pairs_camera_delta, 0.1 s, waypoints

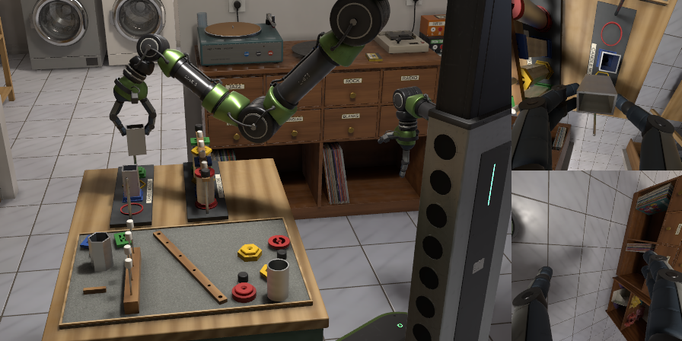R 474 -49 2279, -19 57 80, -34 -80 49, 126, tips 0 -75 146, 12 74 147, -12 74 147. L -334 -114 1824, 2 90 43, -98 11 -18, 45, tips 0 31 145, 12 -31 146, -12 -31 146. Base. Camera 1717, -1 -90 -44

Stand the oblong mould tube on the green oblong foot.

R: position x=+1 y=+0 z=+0 rotation rx=-0.1 ry=-0.2 rz=+0.0 index index_x=+0 index_y=+0 index_z=+0 middle middle_x=+0 middle_y=+0 middle_z=+0 | L: position x=-30 y=-8 z=+85 rotation rx=+0.6 ry=+1.8 rz=+1.8 grip=-15 thumb thumb_x=+0 thumb_y=-15 thumb_z=-4 index index_x=+0 index_y=+13 index_z=-3 middle middle_x=+0 middle_y=+13 middle_z=-3 | base forward=+0 left=+0 turn_left=+0.0
